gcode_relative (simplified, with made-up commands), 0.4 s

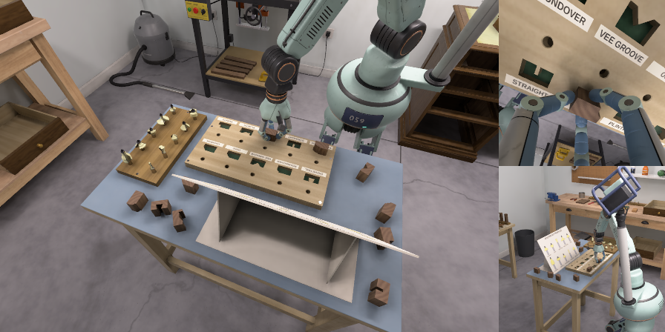R 337 -290 26, -2 -1 -100, -2 -100 1, 25, tips 0 -20 146, 19 10 146, -19 10 146. Base. Camera 912 -146 612, -57 -23 -79, -36 93 -1

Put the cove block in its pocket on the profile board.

G91 G1 X0.0 Y0.0 Z0.0 A0.0 B0.0 C0.0 S34.4
M100 (thumb) 0.0 -6.1 0.9
M100 (index) 11.6 3.6 2.5
M100 (middle) -10.6 4.4 3.6
